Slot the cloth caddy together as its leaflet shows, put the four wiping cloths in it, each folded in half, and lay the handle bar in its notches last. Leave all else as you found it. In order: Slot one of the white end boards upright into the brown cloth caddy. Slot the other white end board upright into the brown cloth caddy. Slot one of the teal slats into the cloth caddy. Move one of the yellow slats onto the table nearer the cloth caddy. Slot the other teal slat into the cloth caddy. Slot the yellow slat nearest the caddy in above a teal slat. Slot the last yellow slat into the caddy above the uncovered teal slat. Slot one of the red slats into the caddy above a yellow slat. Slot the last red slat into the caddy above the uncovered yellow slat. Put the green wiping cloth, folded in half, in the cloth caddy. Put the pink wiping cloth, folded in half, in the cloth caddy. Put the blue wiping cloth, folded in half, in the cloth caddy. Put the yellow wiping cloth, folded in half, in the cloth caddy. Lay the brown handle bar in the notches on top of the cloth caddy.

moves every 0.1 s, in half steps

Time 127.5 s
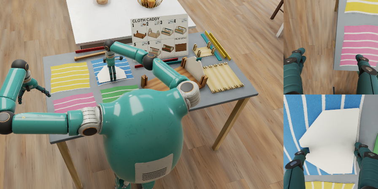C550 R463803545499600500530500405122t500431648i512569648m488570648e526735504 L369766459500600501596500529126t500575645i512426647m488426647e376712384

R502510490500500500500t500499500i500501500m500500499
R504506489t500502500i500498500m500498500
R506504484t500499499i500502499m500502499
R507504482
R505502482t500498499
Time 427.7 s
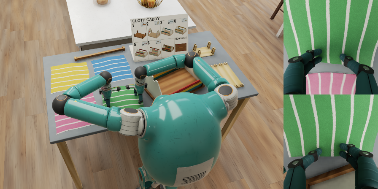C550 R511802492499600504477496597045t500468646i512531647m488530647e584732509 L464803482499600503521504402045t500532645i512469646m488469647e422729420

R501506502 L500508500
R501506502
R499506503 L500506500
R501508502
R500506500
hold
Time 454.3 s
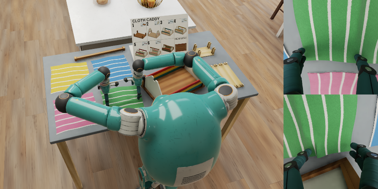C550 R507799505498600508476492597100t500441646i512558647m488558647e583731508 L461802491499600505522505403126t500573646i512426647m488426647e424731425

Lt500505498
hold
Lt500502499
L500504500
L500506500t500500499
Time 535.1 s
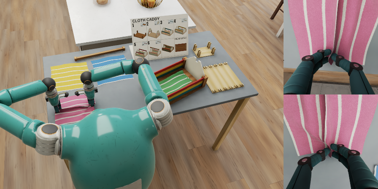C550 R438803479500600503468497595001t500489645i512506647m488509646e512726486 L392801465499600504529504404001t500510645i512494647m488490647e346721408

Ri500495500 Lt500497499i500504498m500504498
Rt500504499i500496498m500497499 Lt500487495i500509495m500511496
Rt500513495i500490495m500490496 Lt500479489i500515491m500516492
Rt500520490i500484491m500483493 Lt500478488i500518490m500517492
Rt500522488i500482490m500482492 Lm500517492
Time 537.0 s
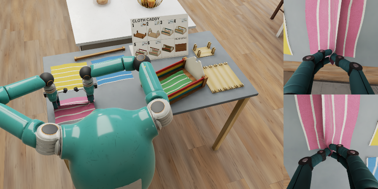C550 R439793479500600503469497595000t500491645i512504646m488505646e513721486 L392791465499600504529504404000t500508645i512495647m488493646e346716407

R498454501 L500456500
R499452498 L502454499498502501500
R499452498 L502454499
R500450500502502499500 L501452502
R498450501e498466496 L500452500
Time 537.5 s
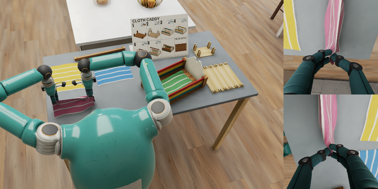C550 R438779479500600503470497595000t500491645i512504646m488505646e513714486 L392778465499600503528503404000t500508645i512495647m488493646e346711406

R497450499e498466496 L500452500
R500452500e500472496 L500454500
R500460500e501478497 L500462500
R500468500 L500470500500502500500
R500482500 L500482500
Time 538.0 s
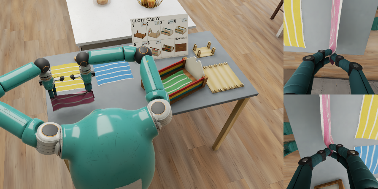C550 R438769479500600503470497595000t500491645i512504646m488505646e513707485 L392768465499600503527504404000t500508645i512495647m488493646e346706405

R498490501 L500492500
hold
hold
hold
R500500500500502500500
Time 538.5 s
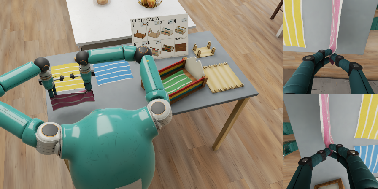C550 R438767479500600503470497595000t500491645i512504646m488505646e513706485 L392767465499600503527503404000t500508645i512495647m488493646e347706405

hold
hold
hold
hold
hold
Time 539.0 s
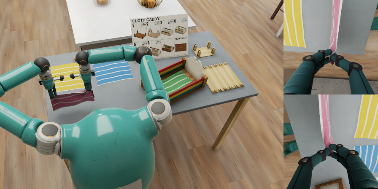C550 R438767479500600503470497595000t500491645i512504646m488505646e513706485 L392767465499600503527503404000t500508645i512495647m488493646e347706405

hold
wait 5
R503500501 L503498501
R507496501500498500500 L505494502e503490503
R517484504 L518484501500498500500
R527472506500496500500 L531472502500496500500
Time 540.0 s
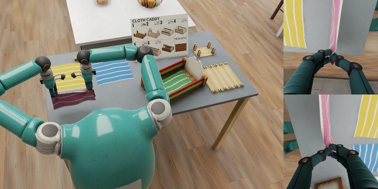C550 R441765480500600504469497595000t500491645i512504646m488505646e515705485 L395764465499600503528503404000t500508645i512495647m488493646e347704406

R539462509500496500500 L545462502500494500500
R547456512500496500500 L552454504500494500500
R549452514500494500500 L555452502500494500500
R549452512499494498500 L555452502500494500500
R549452512499494498500 L554452503500494500500
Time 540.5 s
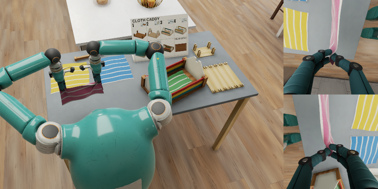C550 R453752483500600504464497593000t500491645i512504646m488505646e527700486 L409752466498600504533504406000t500508645i512495647m488493646e353699414

R549450514500494500500 L554452503500494500500
R552452515500494500500 L558454503499494498500
R553456512500494500500 L561458504499494498500
R556464513500494500500e552482489 L563466505500492500500e543470534
R559470516499492498500e555484487 L565472505500492500500
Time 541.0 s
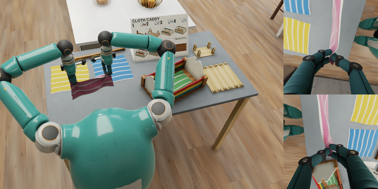C550 R468740487499600504459496591000t500491645i512504646m488505646e542695484 L425740468498600503540504408000t500508645i512495647m488493646e363692424

R564474516499492498500 L569476503500492500500
R564476518500492500500 L571478502500492500500
R564478518500492500500 L570478505500494500500
R565478515499494498500 L570480505499494498500
R565478515499492498500 L570480505499492498500
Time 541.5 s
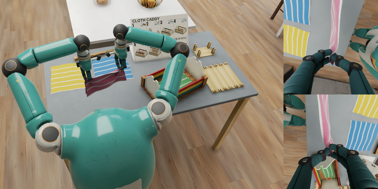C550 R486734492500600503452497588000t500491645i512504646m488505646e557693480 L445734469498600503546503411000t500508645i512495647m488493646e378686433

R564478518500492500500 L570480505500492500500
R564478518500492500500 L571480504500492500500
R566478517500492500500 L571480504500492500500
R564478516500492500500 L569478503502494499500e564478512
R562478517499494498500 L567480504502494499500e563478510
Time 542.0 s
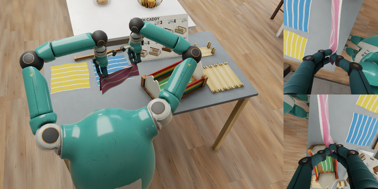C550 R502728497499600503446497584000t500491645i512504646m488505645e571694473 L462729470497600503552504414000t500508645i512495647m488493646e395681440

R554480514499494498500 L558482503500494500500e558484508
R542488510 L545488502499494498500
R525490507502498499500 L527490501
R510496502 L512496502
R503498501500498500500
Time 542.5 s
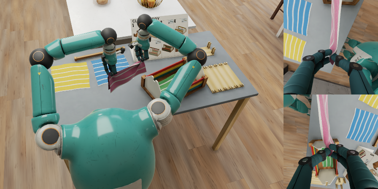C550 R512725500499600503443497582000t500491645i512504646m488505645e577693469 L473726471498600503555503417000t500508645i512495647m488493646e406678441

L500500500
hold
hold
hold
hold
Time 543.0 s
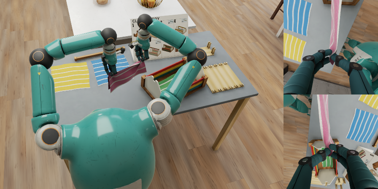C550 R512725500499600503443497582000t500491645i512504646m488505645e577694469 L473726471498600503555503416000t500508645i512495647m488493646e406678441

R498500501 L499500503
R498500505 L498500505
R499500507 L496500506
hold
R498500501
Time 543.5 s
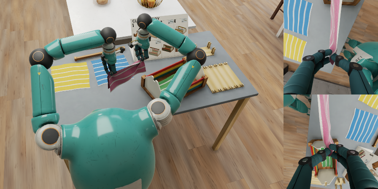C550 R511725501499600503443497582000t500491645i512504646m488505645e576694470 L472726472498600503555503416000t500508645i512495647m488493646e405679441

hold
hold
hold
hold
hold
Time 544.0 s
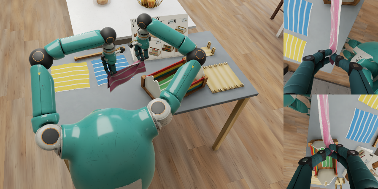C550 R511725501499600503443497582000t500491645i512504646m488505645e576694470 L472726472498600503555503416000t500508645i512495647m488493646e405679441

hold
B500497500
B500493500
B500489500
B500486500
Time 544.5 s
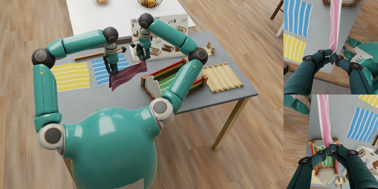C550 R514725502499600503443497582000t500491645i512504646m488505645e579694471 L475726473498600503555503416000t500508645i512495647m488493646e408679442

B500482500
B500479499
B500476499
B499474500
B499471500
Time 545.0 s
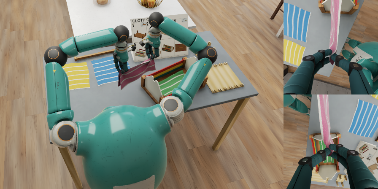C550 R527725505499600503443497582000t500491645i512504646m488505645e590694474 L488726477498600503555503416000t500508645i512495647m488493646e419679445

B500468500
B500466499
B500465499
B500464500
B500463500
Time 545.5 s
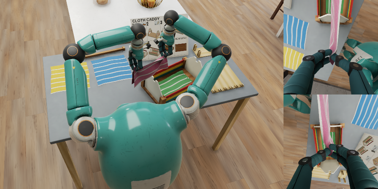C550 R546725511499600503443497582000t500491645i512504646m488505645e608694479 L506726482498600503555503416000t500508645i512495647m488493646e438679451

B499462499
B499462499
R502500499 B500462500
B500463500
B500464499
